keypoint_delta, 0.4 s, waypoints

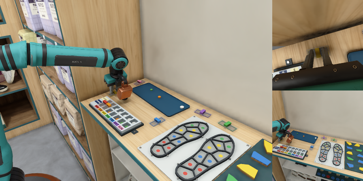R -156 502 986, -22 91 34, 84 0 54, 25. Camera 523, -3 46 89, 100 7 0

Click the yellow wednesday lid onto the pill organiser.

R501493498521500513479500487
